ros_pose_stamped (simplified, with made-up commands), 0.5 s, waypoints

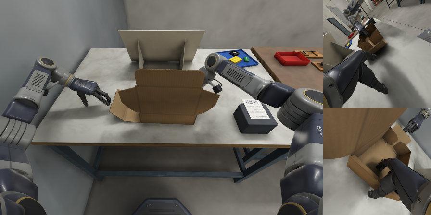R 562 -124 802, 1 -11 -99, -13 98 -11, 79, tips 15 -2 124, 24 93 125, 6 90 125, -10 41 65, -22 40 59. L 561 313 819, -1 -18 -98, 4 98 -18, 96, tips 15 12 123, 24 -106 124, 6 -106 125, -10 -40 66, -21 -39 59. Base. Head 0 50. Camera 109 1 1327, 64 0 -77, 0 -100 0
right_pose: {position: {x: 0.5619, y: -0.1238, z: 0.8018}, orientation: {x: 0.067, y: -0.996, z: 0.057, w: 0.000}}
right_gripper: {position: 0.0789}
right_thumb: {thumb_x: 0.0149, thumb_y: -0.0022, thumb_z: 0.1242}
right_index: {index_x: 0.0238, index_y: 0.0930, index_z: 0.1252}
right_middle: {middle_x: 0.0060, middle_y: 0.0904, middle_z: 0.1246}
right_ring: {ring_x: -0.0098, ring_y: 0.0407, ring_z: 0.0649}
right_little: {little_x: -0.0216, little_y: 0.0396, little_z: 0.0589}
left_pose: {position: {x: 0.5614, y: 0.3128, z: 0.8194}, orientation: {x: -0.022, y: -0.996, z: 0.089, w: 0.004}}
left_gripper: {position: 0.0960}
left_thumb: {thumb_x: 0.0151, thumb_y: 0.0121, thumb_z: 0.1231}
left_index: {index_x: 0.0241, index_y: -0.1060, index_z: 0.1242}
left_middle: {middle_x: 0.0063, middle_y: -0.1059, middle_z: 0.1255}
left_ring: {ring_x: -0.0099, ring_y: -0.0404, ring_z: 0.0663}
left_little: {little_x: -0.0210, little_y: -0.0388, little_z: 0.0595}
base: {forward: 0.0000, left: 0.0000, turn_left: 0.000}
head: {pan: 0.002, tilt: 0.871}

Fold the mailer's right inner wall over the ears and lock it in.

right_pose: {position: {x: 0.5615, y: -0.1249, z: 0.7939}, orientation: {x: 0.068, y: -0.995, z: 0.069, w: 0.002}}
right_gripper: {position: 0.0786}
right_thumb: {thumb_x: 0.0144, thumb_y: -0.0013, thumb_z: 0.1244}
right_index: {index_x: 0.0239, index_y: 0.0940, index_z: 0.1252}
right_middle: {middle_x: 0.0060, middle_y: 0.0914, middle_z: 0.1246}
right_little: {little_x: -0.0214, little_y: 0.0396, little_z: 0.0591}
left_pose: {position: {x: 0.5601, y: 0.2725, z: 0.8145}, orientation: {x: -0.022, y: -0.996, z: 0.089, w: 0.004}}
left_gripper: {position: 0.0738}
left_thumb: {thumb_x: 0.0152, thumb_y: -0.0039, thumb_z: 0.1244}
left_index: {index_x: 0.0240, index_y: -0.0883, index_z: 0.1256}
left_middle: {middle_x: 0.0063, middle_y: -0.0900, middle_z: 0.1255}
left_ring: {ring_x: -0.0099, ring_y: -0.0402, ring_z: 0.0668}
left_little: {little_x: -0.0207, little_y: -0.0388, little_z: 0.0593}
